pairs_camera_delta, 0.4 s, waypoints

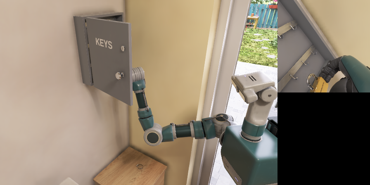R -136 -127 1157, -84 10 54, 45 -42 78, 35, tips 14 22 124, 24 72 125, 6 72 125, -10 43 56, -22 42 51. Camera 1761, 0 -89 -45

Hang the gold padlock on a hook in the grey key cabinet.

position x=-12 y=-6 z=+6 grip=-15 thumb thumb_x=+2 thumb_y=+22 thumb_z=-6 index index_x=-1 index_y=-10 index_z=-2 middle middle_x=+0 middle_y=-11 middle_z=-3 ring ring_x=+0 ring_y=+0 ring_z=+0 little little_x=+0 little_y=+0 little_z=+0
